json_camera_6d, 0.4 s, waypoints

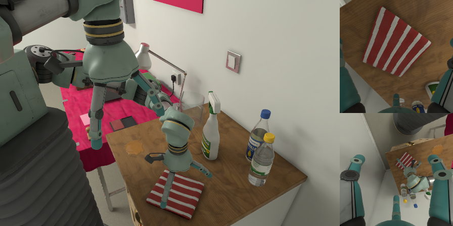R -100 5 439, 2 83 56, 30 -54 79, 142, tips 0 -82 147, 71 41 147, -71 41 147. L 26 232 753, 2 83 56, -58 -45 68, 142, tips 0 109 127, 96 -55 128, -95 -55 129. Camera 675, -2 -83 -56
{"right": {"position": [-0.100, 0.005, 0.439], "rotation": [-0.953, -0.157, 0.259, 0.302, -0.540, 0.785], "gripper": 0.142, "thumb": [0.000, -0.082, 0.147], "index": [0.071, 0.041, 0.147], "middle": [-0.071, 0.041, 0.147]}, "left": {"position": [0.026, 0.232, 0.753], "rotation": [-0.814, 0.338, -0.473, -0.581, -0.452, 0.677], "gripper": 0.142, "thumb": [0.000, 0.109, 0.127], "index": [0.096, -0.055, 0.128], "middle": [-0.095, -0.055, 0.129]}}

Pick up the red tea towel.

{"right": {"position": [-0.100, 0.005, 0.439], "rotation": [-0.953, -0.157, 0.259, 0.302, -0.541, 0.785], "gripper": 0.142, "thumb": [0.000, -0.082, 0.147], "index": [0.071, 0.041, 0.147], "middle": [-0.071, 0.041, 0.147]}, "left": {"position": [0.031, 0.264, 0.776], "rotation": [-0.814, 0.338, -0.473, -0.581, -0.452, 0.677], "gripper": 0.142, "thumb": [0.000, 0.109, 0.127], "index": [0.095, -0.055, 0.129], "middle": [-0.095, -0.055, 0.128]}}
